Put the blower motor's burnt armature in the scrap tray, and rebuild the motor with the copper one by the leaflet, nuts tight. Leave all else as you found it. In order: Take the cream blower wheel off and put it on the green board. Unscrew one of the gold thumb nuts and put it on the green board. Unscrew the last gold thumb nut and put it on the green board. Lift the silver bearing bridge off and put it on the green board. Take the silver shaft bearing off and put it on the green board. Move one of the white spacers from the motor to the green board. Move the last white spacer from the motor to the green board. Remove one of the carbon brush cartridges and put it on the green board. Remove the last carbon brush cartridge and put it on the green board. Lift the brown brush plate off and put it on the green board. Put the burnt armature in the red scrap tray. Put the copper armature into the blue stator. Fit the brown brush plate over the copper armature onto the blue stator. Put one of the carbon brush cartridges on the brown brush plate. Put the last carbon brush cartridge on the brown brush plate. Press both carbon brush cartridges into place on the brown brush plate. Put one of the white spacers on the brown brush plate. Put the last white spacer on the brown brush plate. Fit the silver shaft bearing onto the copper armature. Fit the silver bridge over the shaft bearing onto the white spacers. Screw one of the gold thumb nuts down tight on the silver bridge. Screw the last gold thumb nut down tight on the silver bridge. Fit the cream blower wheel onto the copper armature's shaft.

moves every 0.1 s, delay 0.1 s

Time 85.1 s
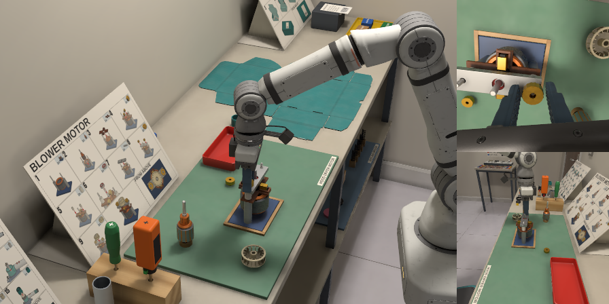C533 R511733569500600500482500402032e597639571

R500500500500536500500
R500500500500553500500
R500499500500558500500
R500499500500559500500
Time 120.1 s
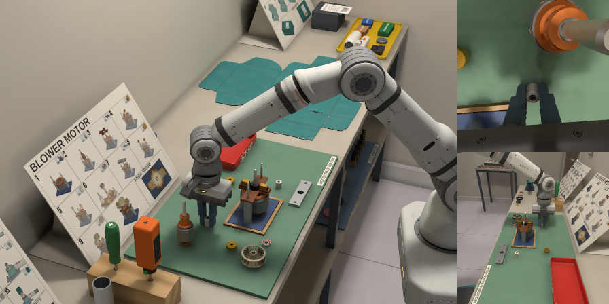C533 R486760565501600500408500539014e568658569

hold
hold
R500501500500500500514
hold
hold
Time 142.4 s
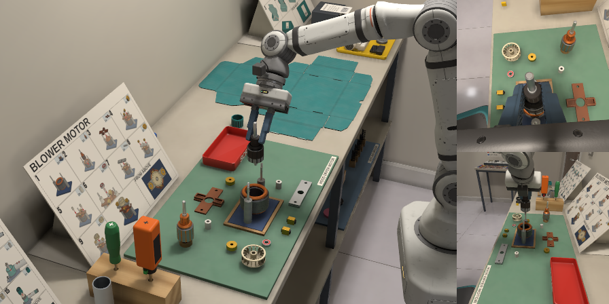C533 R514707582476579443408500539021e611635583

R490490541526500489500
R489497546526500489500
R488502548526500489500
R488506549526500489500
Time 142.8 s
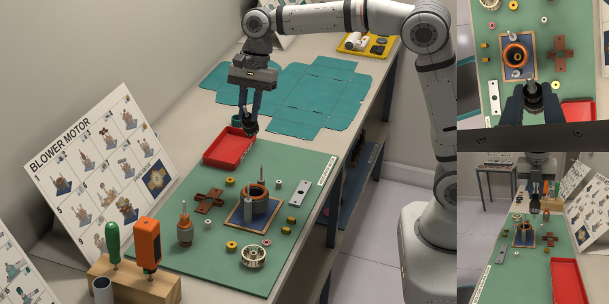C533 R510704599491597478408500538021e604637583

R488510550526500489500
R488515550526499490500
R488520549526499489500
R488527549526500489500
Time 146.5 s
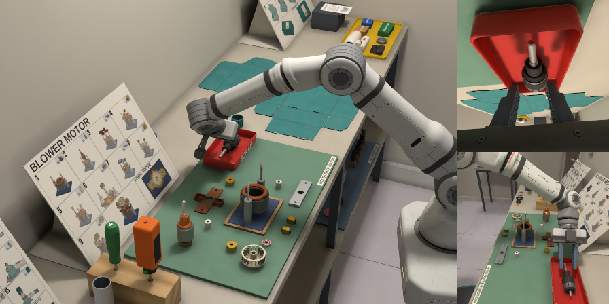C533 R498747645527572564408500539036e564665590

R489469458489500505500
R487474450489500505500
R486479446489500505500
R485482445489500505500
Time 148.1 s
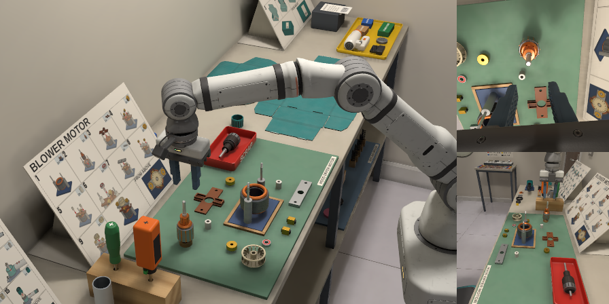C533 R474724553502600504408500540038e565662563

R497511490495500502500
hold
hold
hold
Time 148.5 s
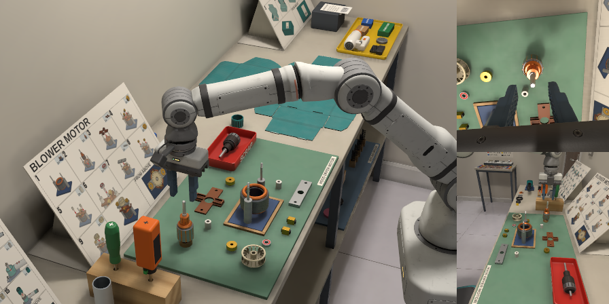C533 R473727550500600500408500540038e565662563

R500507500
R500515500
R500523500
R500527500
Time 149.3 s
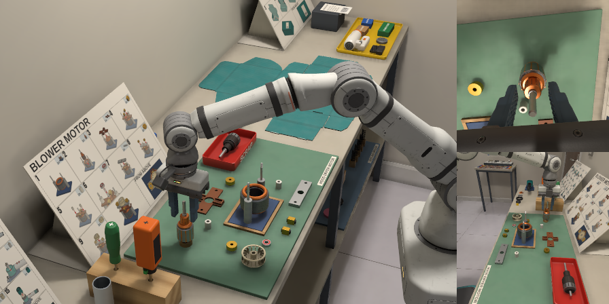C533 R473743550500600500408500540038e563664563

R501505500
hold
hold
R500499500500500500462
hold
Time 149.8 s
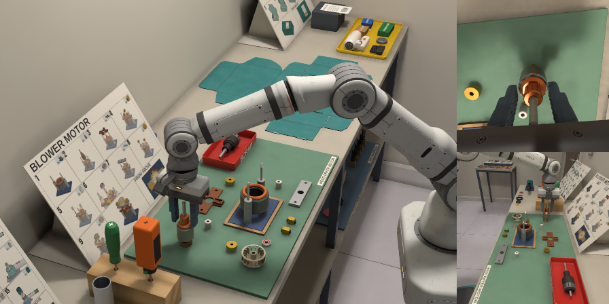C533 R473746550500600500408500540038e563665563

hold
hold
hold
hold
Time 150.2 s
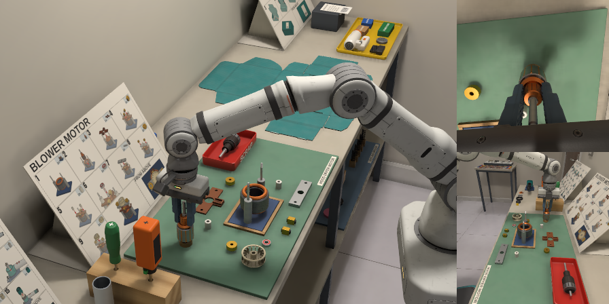C533 R473746550500600500408500540022e563665563

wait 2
R500492500
R500483500
R500470500
R501461501
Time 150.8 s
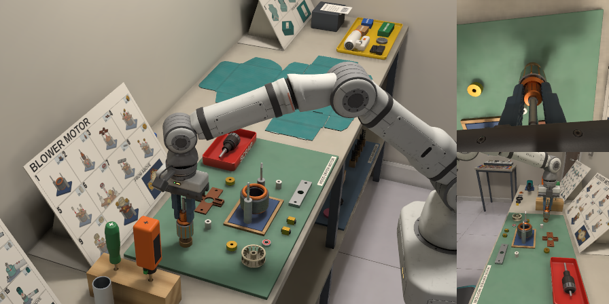C533 R473739550500600500408500540021e564663563

R504452502
R508445505
R515443510
R524447516
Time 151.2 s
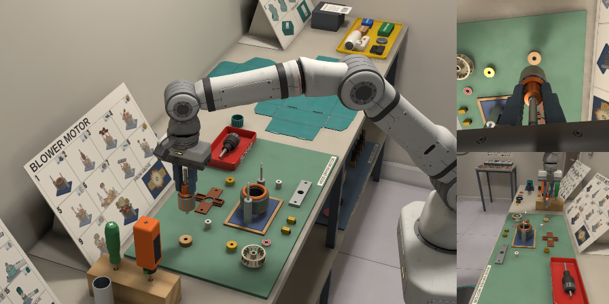C533 R475721552500600500408500539021e567660564

R533456523
R541465528
R546479531
R548492533
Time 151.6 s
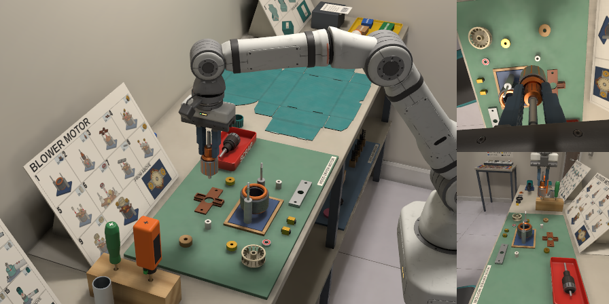C533 R490704562500600500408500540021e581648568

R548508532
R544520530
R535531523
R524537516
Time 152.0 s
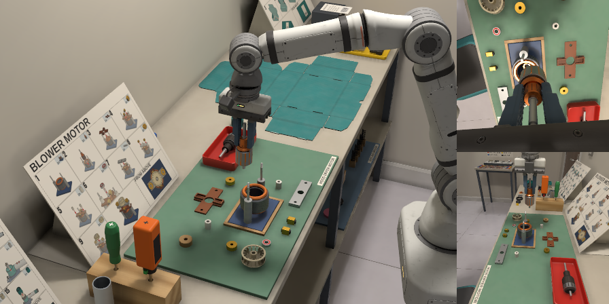C533 R510709576500600500408500540021e601638573

R513534509
R506525504
R502513501
hold
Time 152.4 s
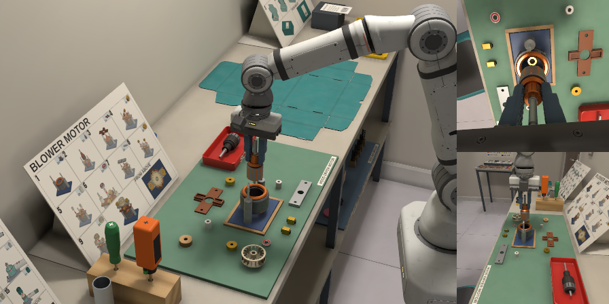C533 R515723579500600500408500540021e604637574

hold
hold
R501504500
R501510500
R500517499
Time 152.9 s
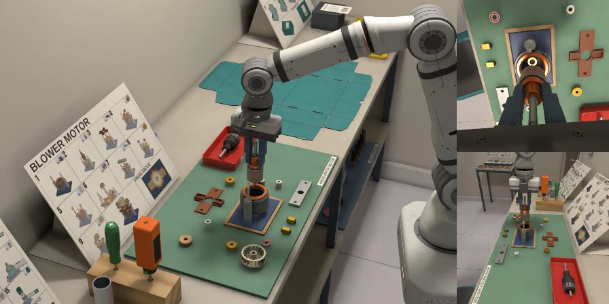C533 R515725579500600500408500540021e603637574

R500521499
R501523500
R501522500
R500517500
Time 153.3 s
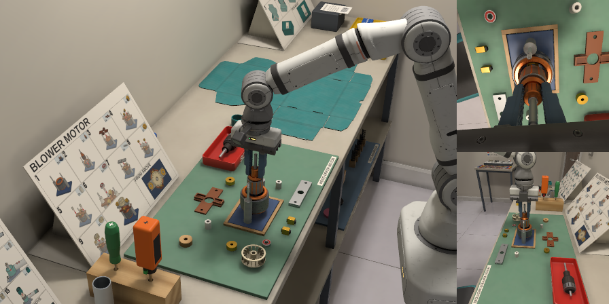C533 R515733579500600500408500540021e600638574

R500511500
R501508500
R501507500
R500506500
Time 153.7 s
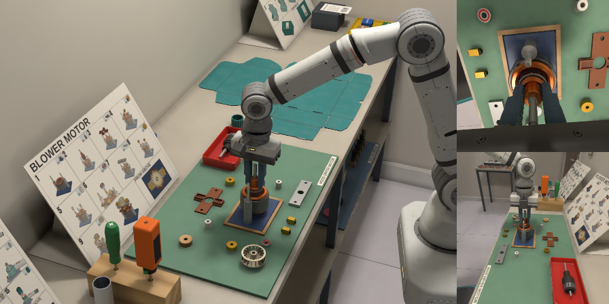C533 R515740579500600500408500540021e598639575

R500505500
R500504500
R500504500
hold
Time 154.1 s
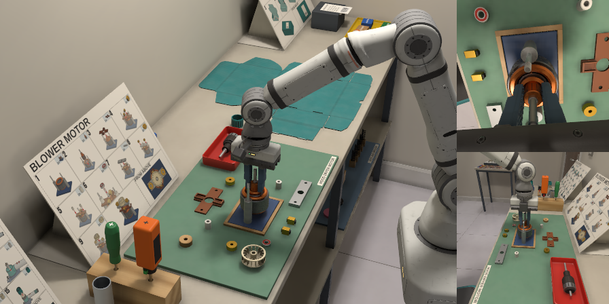C533 R515743579500600500408500540021e596640575

hold
hold
R501500500500500500517
hold
hold
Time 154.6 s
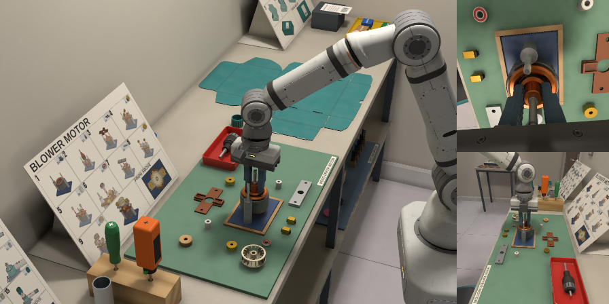C533 R515744579500600500408500540021e596640575

hold
hold
hold
R500495500
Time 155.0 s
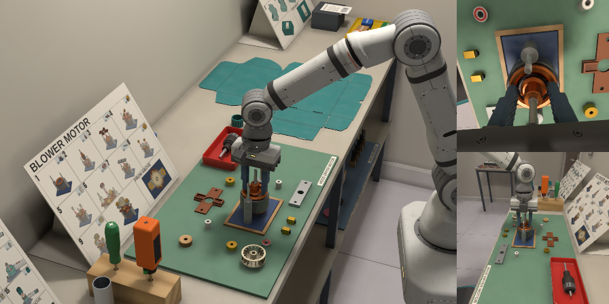C533 R515744579500600500408500540038e596640575

R500487500
R500476500
R500465500
R500458500
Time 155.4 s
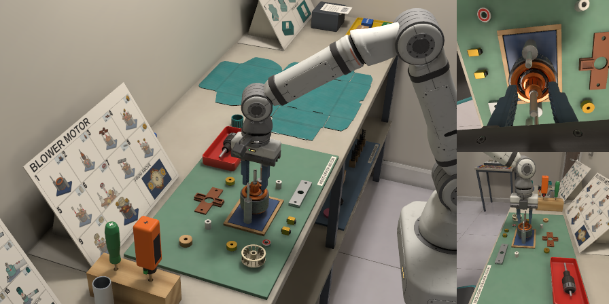C533 R515736579500600500408500540038e600638574

R500453500
R489464504500500500540
R470487513500500500540
R457512519500500499540
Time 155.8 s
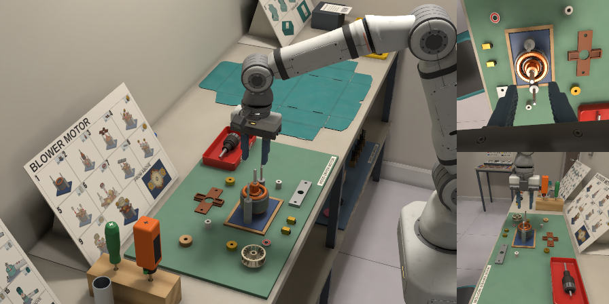C533 R512719580499600500408499539042e599638575

R456528520500499499540
R461536517500499500537
R465543515500500501500
R472547512
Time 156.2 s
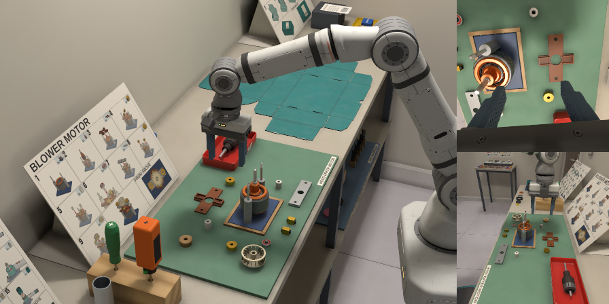C533 R496729587501600500408501539073e585646578

R481547509
R488541506
R494532503
R498520501
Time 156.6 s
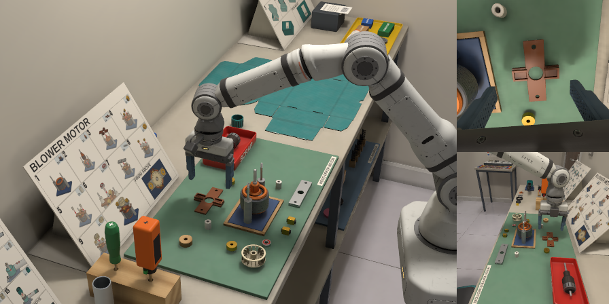C533 R486750591501600500408501539092e571657581

R500508500
hold
hold
hold
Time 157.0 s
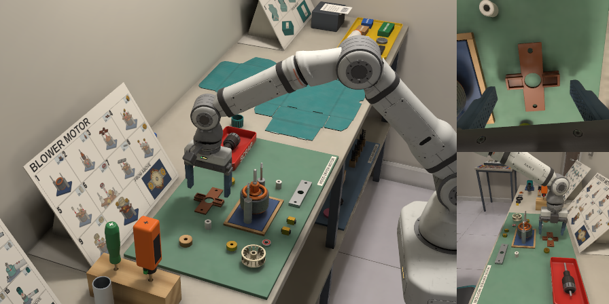C533 R486754591500600500408500539092e570657581

R500505500
R500511500
R500516500
R501517500500501500500
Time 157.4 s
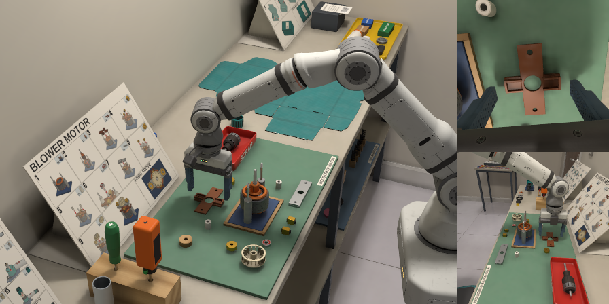C533 R486757591500600500408500539092e570658581

R500514500
R500509500
R500504500
hold
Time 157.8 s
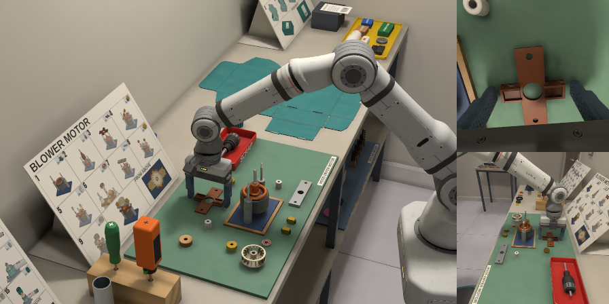C533 R486762591500600500408500540092e567660582

R500500500500500500460
R500500500500500500460
R500500500500500500460
R501500500500500500460
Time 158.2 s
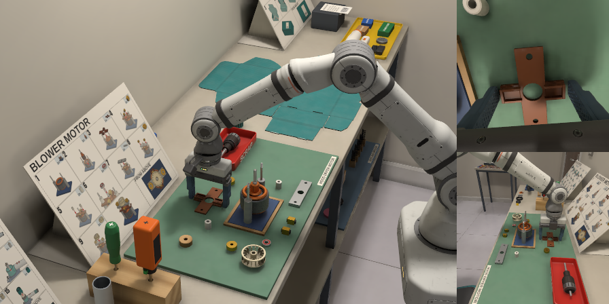C533 R486762591500600500408500540082e567660582

R500500500500500500460
R500500500500500500490
R500500500500500500490
R500500500500500500490
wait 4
R500490500
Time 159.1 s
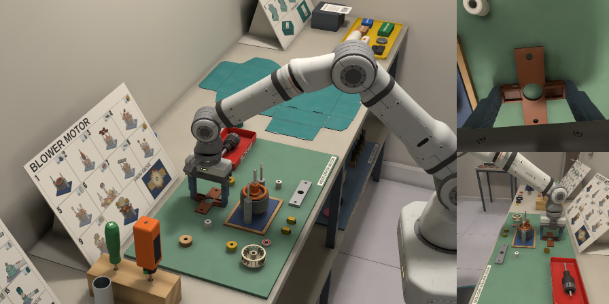C533 R486762591500600500408500540077e567660582

R500479500
R502466500
R505457498
R512448495
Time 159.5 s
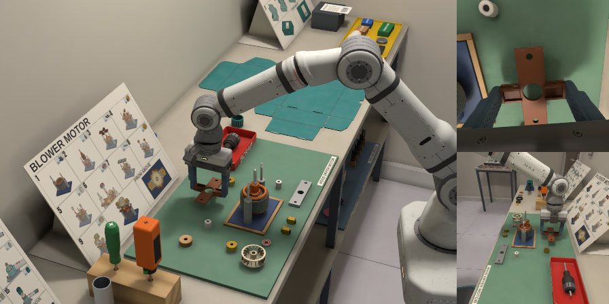C533 R486752591500600500408500540077e570657581

R519444491
R529448487
R538456483
R543469481500499500500
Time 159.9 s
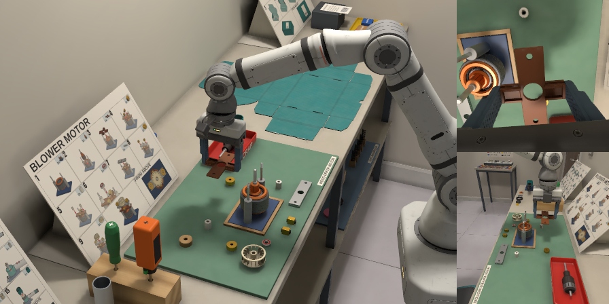C533 R496729587500600500408500540077e583647579

R543482481
R535496485
R525504489500499499500
R513506494
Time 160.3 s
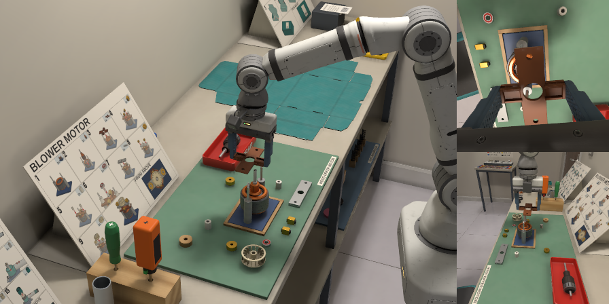C533 R513723580499600500408499539077e601638575

hold
hold
hold
R500505500
